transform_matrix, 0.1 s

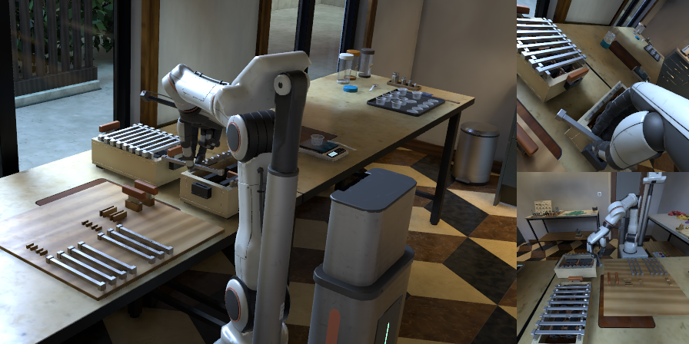R 536 -358 159, 0 1 -100, 24 -97 -1, 5, tips 21 54 176, 33 81 177, 8 80 178, -14 61 79, -31 59 72. Base. Camera -575 1061 867, 49 -79 -38, -83 -55 8
matrix: 0.970 0.243 -0.001 0.536 0.243 -0.970 0.011 -0.358 0.001 -0.011 -1.000 0.159; gripper: 0.005; thumb: 0.021 0.054 0.176; index: 0.033 0.081 0.177; middle: 0.008 0.080 0.178; ring: -0.014 0.061 0.079; little: -0.031 0.059 0.072
base: 0.000 0.000 0.000

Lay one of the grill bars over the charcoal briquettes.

matrix: 0.996 0.093 -0.010 0.517 0.093 -0.996 0.006 -0.393 -0.010 -0.007 -1.000 0.159; gripper: 0.000; thumb: 0.022 0.069 0.171; index: 0.032 0.073 0.175; middle: 0.008 0.073 0.175; ring: -0.015 0.061 0.079
